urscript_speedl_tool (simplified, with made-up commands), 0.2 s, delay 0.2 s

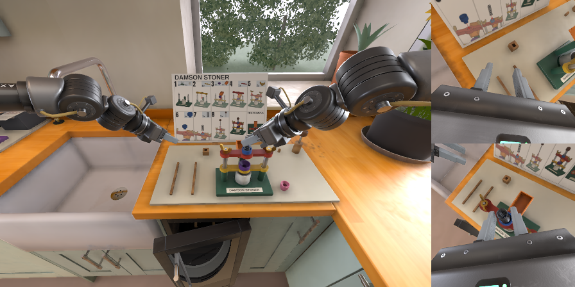R 104 288 388, -51 72 47, 68 0 73, 30. L -171 349 484, 46 74 49, 73 0 -69, 41. Base. Camera 510, 0 62 79, 100 0 0

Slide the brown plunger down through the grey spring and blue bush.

right: speedl(in_tool([-0.001, 0.005, -0.043, 0.00, 0.00, 0.00]), a=5)
right: rq_move(186)
left: speedl(in_tool([0.000, 0.000, 0.000, 0.00, 0.00, 0.00]), a=5)
left: rq_move(160)
set_base([0.000, 0.000, 0.00])
